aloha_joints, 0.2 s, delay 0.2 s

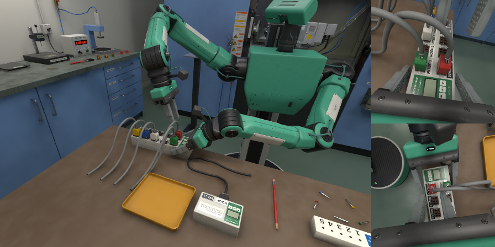R joints -26 128 17 98 -39 67 -73, 553 -404 127, 4 32 -95, 100 -10 1, 29. L joints 65 -18 -59 60 -104 62 -33, 569 -375 31, -7 -79 -60, -100 9 0, 92. Torso joints 485. Camera 1148 -218 460, -84 -20 -50, -25 97 3
[1.141, -0.318, -1.027, 1.050, -1.822, 1.080, -0.583, 0.84, -0.448, 2.231, 0.299, 1.718, -0.678, 1.161, -1.276, 0.26, 0.485]

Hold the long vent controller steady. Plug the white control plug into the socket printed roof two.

[1.198, -0.361, -1.093, 0.965, -1.737, 1.001, -0.603, 0.84, -0.465, 2.228, 0.304, 1.502, -0.635, 1.327, -1.415, 0.30, 0.483]
